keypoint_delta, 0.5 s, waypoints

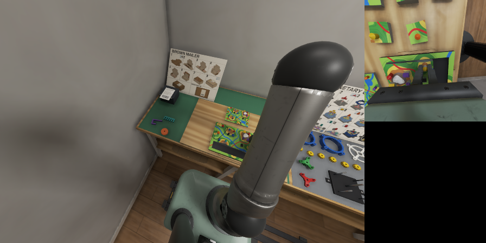R 396 675 255, 0 100 0, -37 0 -93, 12. Base. Camera 724, 0 84 55, 100 0 0

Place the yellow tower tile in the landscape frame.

R500502501506501515495501487 B500500500
